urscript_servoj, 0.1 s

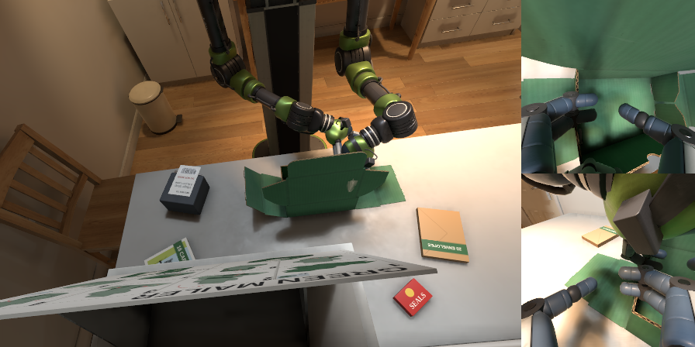R joints -43 -4 96 58 -38 41, 469 199 83, 77 53 -37, 57 -82 2, 27, tips 0 -22 129, 12 21 130, -12 22 131. L joints 8 0 103 65 -88 75, 545 125 77, 44 -37 -82, -14 -93 35, 26, tips 0 22 129, 12 -21 131, -12 -21 131. Torso joints 666. Base. Camera 965 -42 806, -55 -9 -83, 3 99 -12
servoj([-0.7565, -0.0689, 1.6786, 1.0125, -0.6704, 0.7123]) # right
rq_move(201) # right
set_thumb([0.000, -0.022, 0.129]) # right
set_index([0.012, 0.021, 0.130]) # right
set_middle([-0.012, 0.022, 0.131]) # right
servoj([0.1390, 0.0032, 1.8004, 1.1357, -1.5441, 1.3109]) # left
rq_move(203) # left
set_thumb([0.000, 0.022, 0.129]) # left
set_index([0.012, -0.021, 0.131]) # left
set_middle([-0.012, -0.021, 0.131]) # left
set_torso([0.666])
set_base([0.000, 0.000, 0.0000])

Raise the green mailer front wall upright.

servoj([-0.7565, -0.0723, 1.6624, 1.0469, -0.6621, 0.6909]) # right
rq_move(203) # right
set_middle([-0.012, 0.020, 0.131]) # right
servoj([0.1164, 0.0452, 1.7805, 1.0779, -1.6041, 1.4902]) # left
rq_move(201) # left
set_index([0.012, -0.022, 0.131]) # left
set_middle([-0.012, -0.023, 0.132]) # left
set_base([0.000, 0.000, -0.0001])
